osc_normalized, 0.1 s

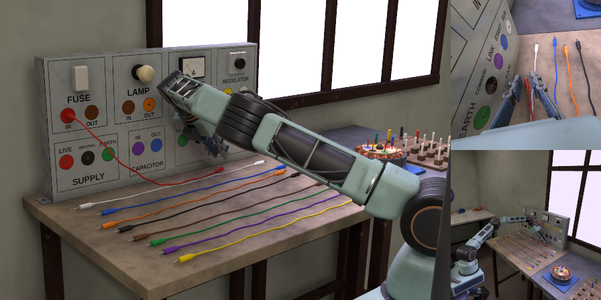R 747 -130 65, 22 -67 -71, -95 -31 0, 24. Base. Camera -421 831 504, 74 -62 -28, -64 -77 2

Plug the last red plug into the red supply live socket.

[0.005, 0.003, -0.035, 0.000, 0.000, 0.000, 0.66, 0.000, 0.000, 0.000]
